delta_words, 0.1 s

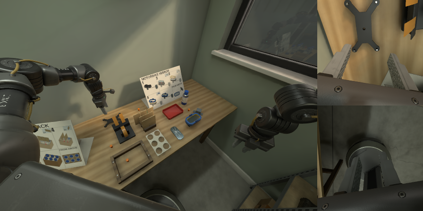R 371 484 207, 1 100 0, 83 0 -56, 31. L -377 565 517, 0 100 -1, 23 -1 -97, 62. Base. Camera 726, 0 71 70, 100 0 0

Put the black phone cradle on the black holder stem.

R right 0 L down 60 away 11 ccw 9 B500500500
